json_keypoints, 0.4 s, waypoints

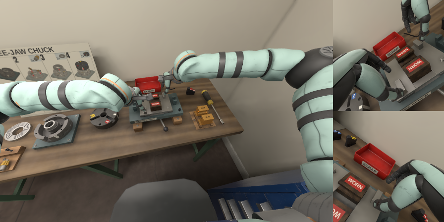R 550 -39 128, -3 25 -97, 99 12 0, 26, tips 13 13 104, 12 66 105, 5 37 62. L 464 57 129, 3 -25 -97, -99 -12 0, 26, tips 13 -13 105, 13 -65 105, 5 -36 62. Base. Camera 158 -7 489, 59 -7 -80, -9 -100 2
{"right": {"points": [553.9, -69.0, 244.0, 527.4, -41.2, 128.0, 573.0, -35.8, 128.0], "thumb": [12.6, 12.8, 104.5], "index": [12.4, 66.1, 104.9], "middle": [5.1, 36.6, 62.0]}, "left": {"points": [460.3, 87.5, 245.4, 441.1, 54.6, 129.4, 486.4, 59.9, 129.3], "thumb": [13.0, -12.8, 104.6], "index": [12.7, -65.5, 105.3], "middle": [5.1, -36.4, 62.1]}, "base": [0.0, 0.0, 0.000]}

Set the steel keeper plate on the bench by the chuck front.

{"right": {"points": [562.2, -89.3, 244.2, 536.7, -60.2, 128.3, 582.7, -57.0, 128.1], "thumb": [12.6, 13.3, 104.6], "index": [12.4, 65.9, 104.8], "middle": [5.6, 36.5, 62.2]}, "left": {"points": [474.0, 72.1, 245.3, 453.9, 40.1, 129.1, 499.6, 43.2, 129.4], "thumb": [13.1, -12.7, 104.6], "index": [12.7, -65.6, 105.3], "middle": [5.1, -36.4, 62.2]}, "base": [-10.5, -7.9, 0.045]}
